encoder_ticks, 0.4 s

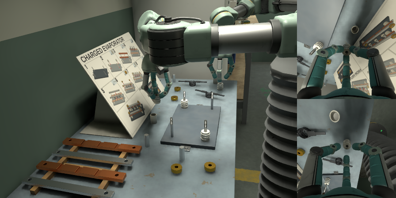R joints 93 38 -99 114 -122 100 60, 449 -160 910, 0 -1 -100, -97 26 0, 35, tips 0 -26 146, 22 13 146, -22 13 147. L joints 89 31 -88 86 -127 111 94, 559 172 937, 0 0 -100, 26 96 0, 17, tips 0 17 145, 14 -8 145, -14 -9 145. Torso joints 354. Base. Camera 77 886 1289, 54 -74 -39, -82 -56 -8
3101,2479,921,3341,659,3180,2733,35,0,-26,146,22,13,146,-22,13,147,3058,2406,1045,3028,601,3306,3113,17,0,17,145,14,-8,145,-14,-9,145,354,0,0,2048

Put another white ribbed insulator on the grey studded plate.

3101,2478,921,3341,659,3180,2733,36,0,-25,146,22,13,146,-22,13,147,3107,2548,1054,3210,624,3359,3128,2,0,-5,132,-15,8,123,14,9,123,354,0,0,2048
